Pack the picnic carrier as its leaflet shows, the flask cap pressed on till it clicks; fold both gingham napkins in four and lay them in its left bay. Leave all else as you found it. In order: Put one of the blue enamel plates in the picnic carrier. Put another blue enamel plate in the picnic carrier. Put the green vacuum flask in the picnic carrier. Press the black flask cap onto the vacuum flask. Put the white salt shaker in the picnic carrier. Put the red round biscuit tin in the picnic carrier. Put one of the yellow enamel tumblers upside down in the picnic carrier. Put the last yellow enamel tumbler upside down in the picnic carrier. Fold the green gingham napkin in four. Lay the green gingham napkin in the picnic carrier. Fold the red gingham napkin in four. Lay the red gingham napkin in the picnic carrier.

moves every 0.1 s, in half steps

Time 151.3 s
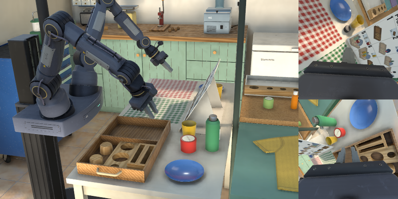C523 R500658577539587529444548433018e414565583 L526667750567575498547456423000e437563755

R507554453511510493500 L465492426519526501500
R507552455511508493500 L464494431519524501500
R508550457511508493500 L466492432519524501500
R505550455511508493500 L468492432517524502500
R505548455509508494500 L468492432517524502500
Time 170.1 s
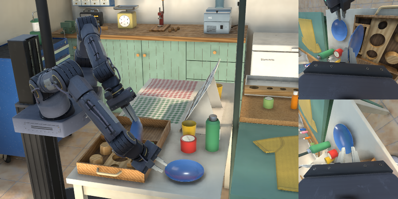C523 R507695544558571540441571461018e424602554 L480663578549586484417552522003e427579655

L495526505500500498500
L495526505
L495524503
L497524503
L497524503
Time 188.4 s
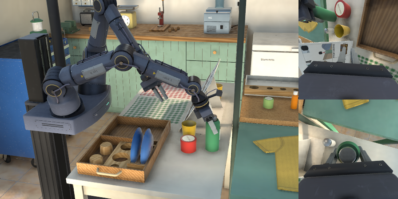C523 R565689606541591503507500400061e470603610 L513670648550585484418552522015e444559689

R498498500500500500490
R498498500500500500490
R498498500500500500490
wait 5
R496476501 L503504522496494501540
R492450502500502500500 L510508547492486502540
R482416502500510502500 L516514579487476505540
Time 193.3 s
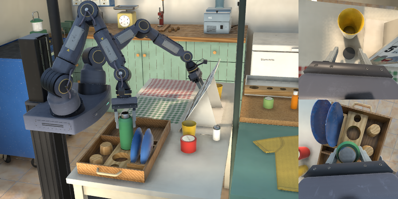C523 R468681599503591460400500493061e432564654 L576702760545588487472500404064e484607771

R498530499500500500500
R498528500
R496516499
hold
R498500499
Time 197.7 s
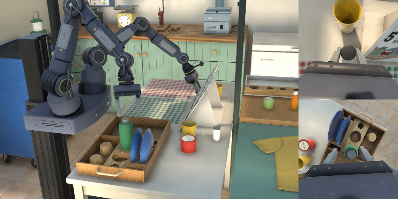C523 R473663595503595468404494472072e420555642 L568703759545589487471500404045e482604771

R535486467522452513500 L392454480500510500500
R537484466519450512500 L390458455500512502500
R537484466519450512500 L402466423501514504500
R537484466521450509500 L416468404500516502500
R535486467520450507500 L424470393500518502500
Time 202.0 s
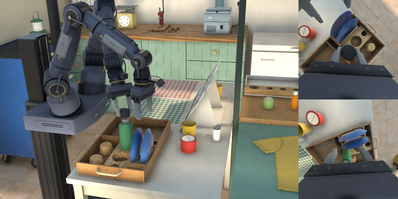C523 R490657582500600500449500414072e428558609 L469665599519588457409500459045e445562683

L499528504
L499526502
L500522502
L500520502
L499518502
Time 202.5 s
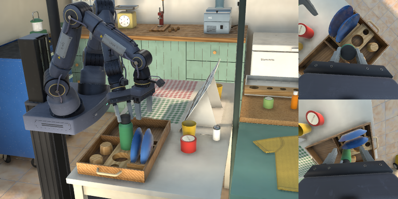C523 R490657582500600500449500414072e428558609 L469672599520588456409500459045e444564679

L497518505
R499498502 L497518505
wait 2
L497508505
L497496505
L499488504
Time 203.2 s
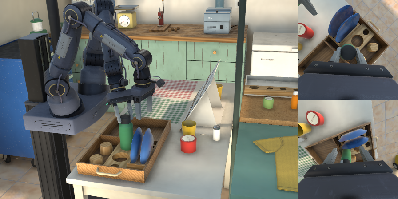C523 R490657582500600500449500414072e428558609 L469672600520588456409500459045e444564679

L499480502
L499478502
hold
hold
L499496502
hold
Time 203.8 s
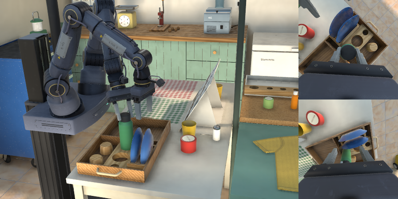C523 R490657582500600500449500414072e428558609 L469670599520588456409500459045e444563680

L499502502
L499508502
L499510502
L499510502
L497502505
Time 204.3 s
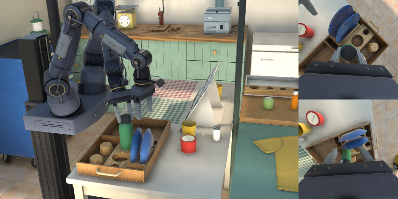C523 R490657582500600500449500414072e428558609 L469672599520588456409500459045e444564679

L497498505
hold
hold
L499500502500500500515
L499500502500500500513
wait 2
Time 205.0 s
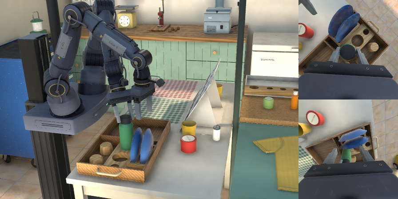C523 R490657582500600500449500414072e428558609 L469672599520588456409500459057e444564679

hold
hold
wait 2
R517504512501494496480 L499478502
R539512525502484491500 L501454506
R567524539504474484500 L513430517
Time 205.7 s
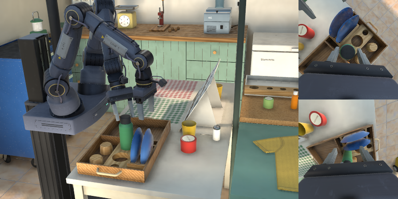C523 R493658584503600501453502412072e430559609 L469668600520588456409500459058e444563681

R589530550505464480500 L527426534
R602534555507460478500 L545470557
R608536562508458475500 L562522575
R610536561506458474500 L565550579
R610534559505458472500 L557546570
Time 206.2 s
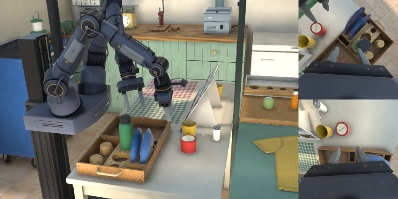C523 R520668598520597511488513402052e443568606 L481665614520588456409500459058e453560695

R608534560503458470500 L540534554
R608536562502458468500 L528522536
R611536563500458467500 L513510519
R610534559498462468500 L502502508500500500500
R610534559498462466500
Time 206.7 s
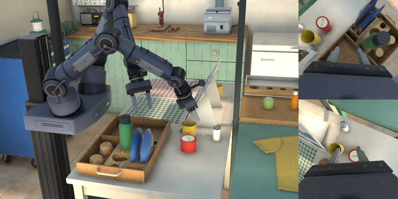C523 R548678614538589523529513405052e458585603 L488670623520588456409500459058e458561699

R608536560498462466500
R598538554497466472500
R586542547496472476500
R560538534498484482500
R534530520500492490500
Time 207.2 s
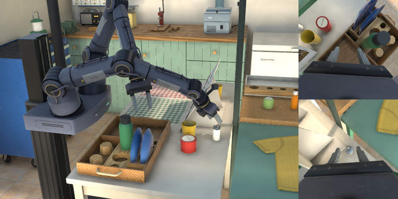C523 R572688627550580534555501416052e471609605 L488670623520588456409500459058e458561699

R515516511
hold
hold
hold
R500520502
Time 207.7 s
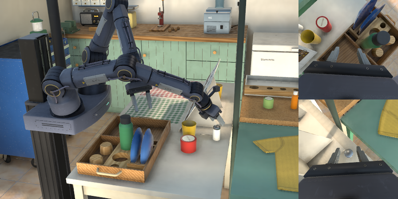C523 R574691628551579534556500417052e472613606 L488670623520588456409500459058e458561699

R501540504
R499546504
R499536502
R498520500
hold
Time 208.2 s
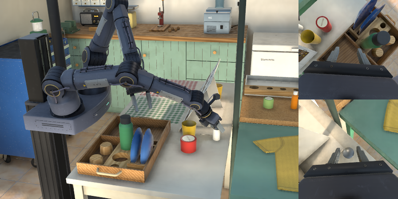C523 R575700629551579535556500417052e474621606 L488670623520588456409500459058e458561699

R498498500
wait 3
R498498500500500498460
R496498501500500498460
R496498501500500500460
R498496500500500500460
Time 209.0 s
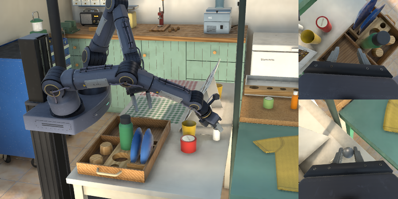C523 R575700628551579534556500417033e473620606 L488670623520588456409500459058e458561699

R498498500500500500467
hold
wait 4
R496474499
R488450495
R462432479500502498500 L498498500
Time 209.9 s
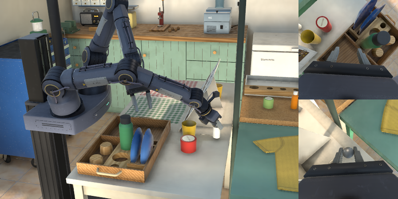C523 R574696628551579534556500417033e472616605 L488670623520588456409500459058e458561699

R433430461501504498500e453396454
R415428447501504498500
R405432441502504500500
R403436442500502502500
R399436443500500506500
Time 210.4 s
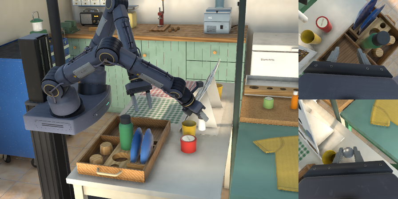C523 R553678614554578533553500415033e456589591 L488670623520588456409500459058e458561699

R398440445497498513500
R393444444494496518500
R391444443493494520500
R391444443493494522500
R391446443494494524500
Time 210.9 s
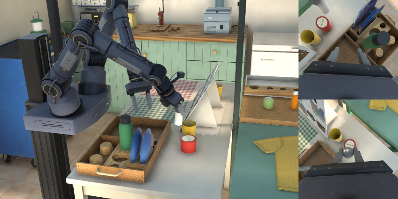C523 R526663599541586531555503417033e435571586 L488670623520588456409500459058e458561699

R388448441493494522500
R386454440495496520500
R388464439497496513500
R387476436
R388488433502498501500
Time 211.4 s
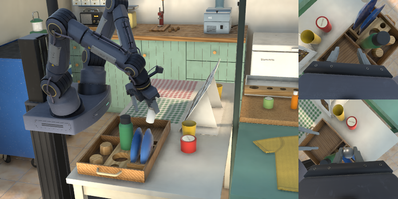C523 R497653583529591528557507418033e414561586 L488670623520588456409500459058e458561699

R391502435503498495500
R394514438504500491500
R400536445505502488500
R407560451506502484500
R428586469506502482500
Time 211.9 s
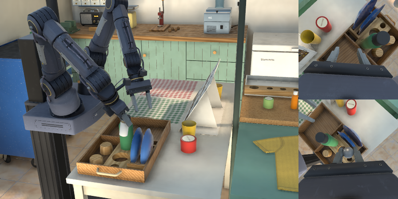C523 R471660567537587533558506418033e400560583 L488670623520588456409500459058e458561699

R444600481504502483500
R455606493502502485500
R466594496500502485500
R475570500501502489500e506542451
R482546500500502494500e504530466
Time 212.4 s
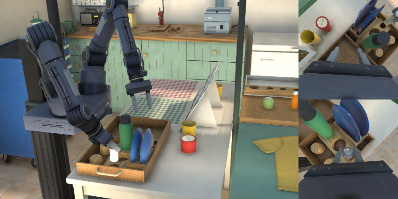C523 R460685563550580535556501417033e401570569 L488670622520588456409500459058e458561699

R490524500e501518481
R497506503500500498500e500506494
hold
hold
R503504505499500502500
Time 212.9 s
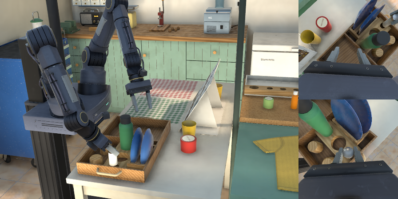C523 R459688563551579534556500417033e401573567 L488670623520588456409500459058e458561699

R508512506
R506518507499498502500
R503520503
R500522502
R499526504
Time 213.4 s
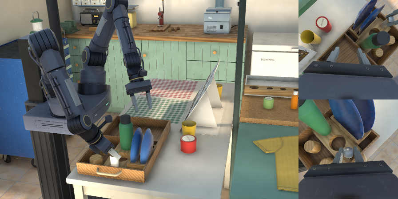C523 R460693564549580534556500417033e404576564 L488670623520588456409500459058e458561699

R499526502
R499526502
R499514504
R499504504
hold
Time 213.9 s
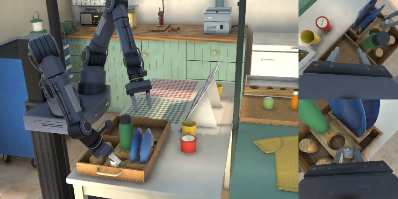C523 R460698564550580534556500417033e404579561 L488670623520588456409500459058e458561699

hold
R499504504500500502515
R499504504500500502511
hold
hold
hold
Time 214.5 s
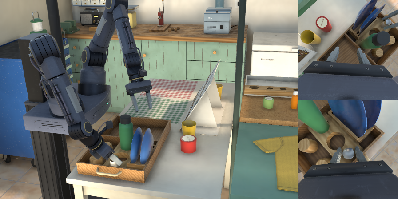C523 R460699564549580534556501417044e405580561 L488670622520588456409500459058e458561699

hold
hold
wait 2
R499476502
R499454502
R499446502
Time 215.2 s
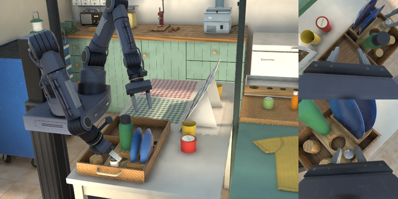C523 R460693564549580534556501417044e404576564 L488670623520588456409500459058e458561699

R499454502
R500472502
hold
hold
hold
R501476504498502500540
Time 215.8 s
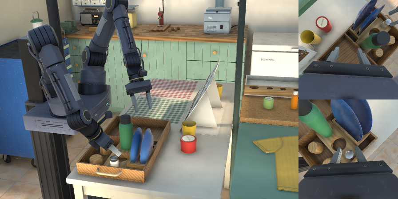C523 R460688564549580534556501417044e402572568 L488670622520588456409500459058e458561699

R505448505499502502540
R513416509497502505540
R522400515496502507540
R546402528494504510540
R569420538493504514537
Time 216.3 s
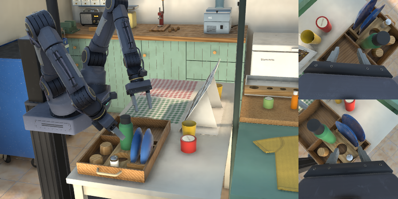C523 R466668567546584530554501416068e398561582 L488670623520588456409500459058e458561699

R591464549492506516500
R602506553492506516500
R607532558492506516500
R605544558492506516500
R603548557491508515500
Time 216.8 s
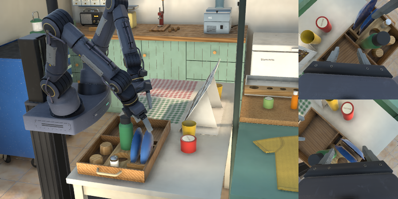C523 R492669581533592522550502413090e416563584 L488670622520588456409500459058e458561699

R603548557489508515500
R603548557489508515500e625542555
R600546555491506515500
R603548557491506515500
R600548553489508515500
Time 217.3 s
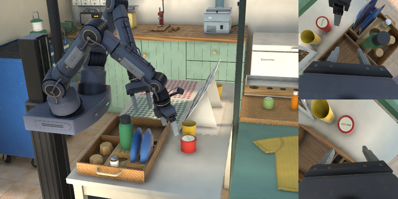C523 R519682595520597512544502410090e447575598 L488670623520588456409500459058e458561699

R593550551491506513500
R582550546492504508500
R560546532495504505500
R536536520
R517520510
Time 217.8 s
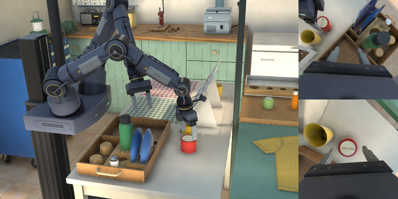C523 R538695605512599506541500409090e465594610 L488670623520588456409500459058e458561699

hold
hold
hold
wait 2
R498498499
hold
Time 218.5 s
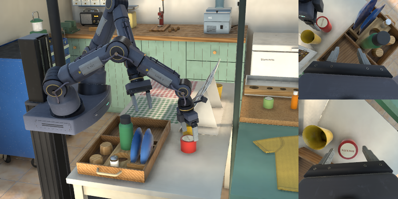C523 R539696606513599506541500409090e466595610 L488670623520588456409500459058e458561699

hold
hold
R494518501
R488538501
R490544500
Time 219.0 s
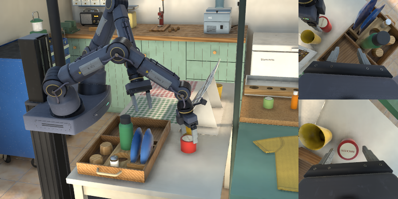C523 R538700606513599506541500409090e467596610 L488670623520588456409500459058e458561699

R494538500
R498522500
hold
R499498502
hold
hold
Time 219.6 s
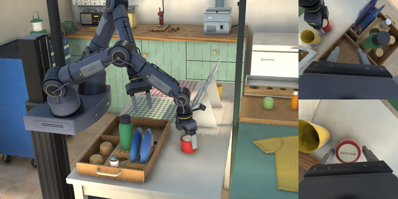C523 R538705606513599506541500409090e468599609 L488670623520588456409500459058e458561699

hold
R498498500500500500460
R498498500500500500460
R498498500500500500460
hold
R498498500500500500460
R498498500498500500490
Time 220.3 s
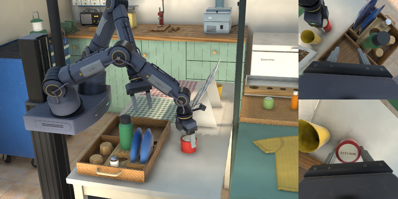C523 R538705605513599506541500409071e468599609 L488670623520588456409500459058e458561699

R498498500498500500490
R499498502500500500490
hold
hold
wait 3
R496474499 L513504503501484506530
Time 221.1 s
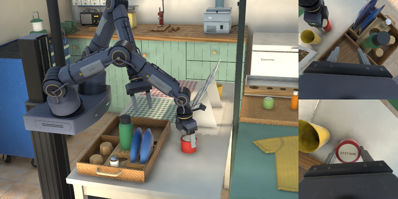C523 R538705606513599506541500409071e468599609 L488670623520588456409500459058e458561699

R489450497500500502500 L531508507503468514500
R465424484503504505500 L546512509504454517500
R437414472504506509500 L552514512505448519500
R418406463505506511500 L552514510505444521500
R410406461508506515500 L552514510505444521500
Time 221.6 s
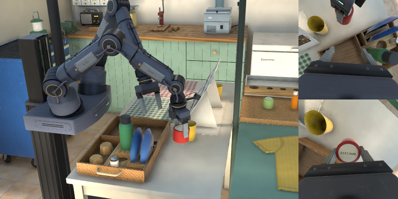C523 R527687600508599508538504407071e458584606 L499673625521592468433489427088e460565693

R406404464508506516500 L554514511505442519500
R407404468511504518500e435442481 L554514511507442519500
R407404474511500520500 L552514510506444517500
R403408475509498520500 L552514510505442513500
R394424473502496516500 L552514512507442511500
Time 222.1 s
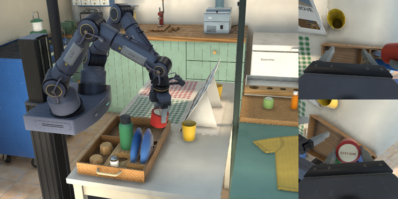C523 R503663592493598516534517408071e440568600 L514678627518597483481486403088e464571685

R383442470497496513500 L552514512507442511500
R374468466490494509500 L552514512506442509500
R371492464484494504500 L554514511508442506500
R385528469484494496500 L552512512508442506500
R401560475487496489500 L552514512507442504500
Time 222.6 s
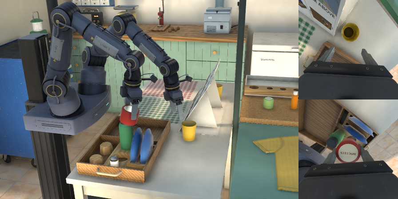C523 R472658582489599507538511408071e416557598 L528681630514599499534494406088e468583674

R435594485491496482500 L559522512507442504500
R468612496499498478500 L559532512507446504500
R490616500502498477500 L550536510505460503500
R497604503502498477500 L534532506504478499500
R497576503501500481500 L516516504501492498500
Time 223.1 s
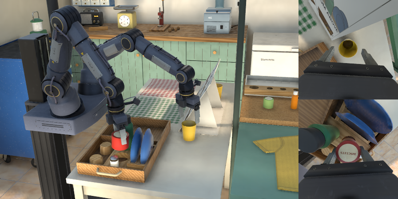C523 R464686580507600505541502409071e420561591 L541689632510599509569500427088e476600668

R497550503501500487500
R499522502
L499498502500500500500
hold
hold
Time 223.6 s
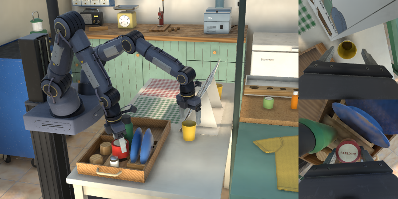C523 R464693580513599506541500409071e423564587 L542690632510599510569500428088e477601668

hold
hold
R501498504
hold
R499498504
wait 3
R496508501
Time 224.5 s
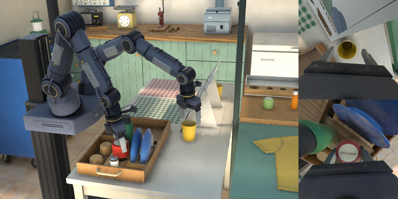C523 R464693580513599506541500409071e423564587 L542690632510599510569500428088e477601668

R494520500500500498500
R496528499
R498528500
R499528502
R499528502
